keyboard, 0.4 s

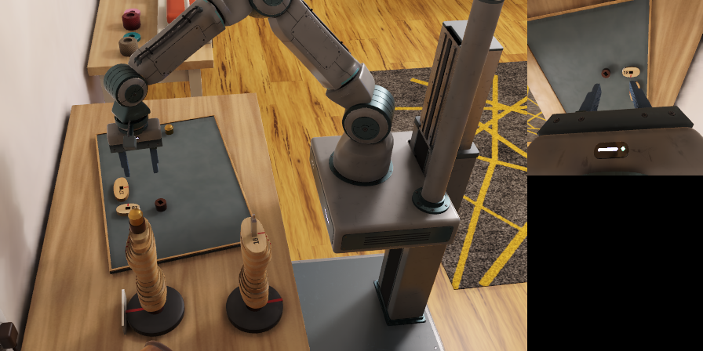R -274 858 963, 0 100 0, -98 0 -22, 52. Base. Camera 1014, 0 67 74, 100 -1 0

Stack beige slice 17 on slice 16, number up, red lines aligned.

> a62 f63 w61
